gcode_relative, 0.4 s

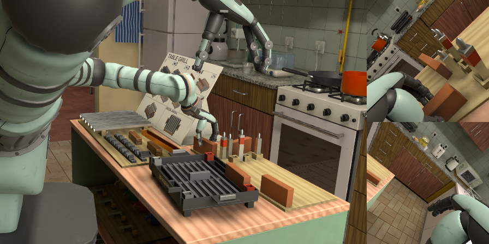R 369 -236 1253, 0 0 -100, 100 0 0, 81, tips 13 -10 103, 18 89 104, 3 90 105. L 539 365 928, 0 0 -100, -94 -35 0, 28, tips 13 -19 105, 17 -60 105, 3 -60 105. Base. Camera 138 -845 1340, 25 93 -27, 97 -25 4

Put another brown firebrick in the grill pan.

T2 G91 G1 X-0.4 Y0.1 Z0.1 A0.0 B0.0 C0.0 S17.2
T2 M100 (thumb) -0.1 -5.4 0.0
T2 M100 (index) 0.0 4.1 0.0
T2 M100 (middle) 0.0 5.1 0.0
